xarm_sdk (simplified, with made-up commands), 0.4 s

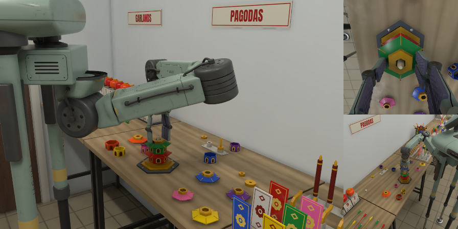R 431 259 114, 0 0 -100, 87 50 0, 55. Base. Camera 402 -844 507, 7 96 -27, 100 -7 1
arm.set_servo_cartesian([431.1, 259.3, 114.2, 179.9, 0.1, 119.7])
arm.set_gripper_position(391)
base.move(0.0, 0.0, 0.0)

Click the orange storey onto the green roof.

arm.set_servo_cartesian([430.0, 260.6, 131.2, 180.0, 0.1, 119.7])
arm.set_gripper_position(455)
base.move(-0.1, -0.3, 0.0)
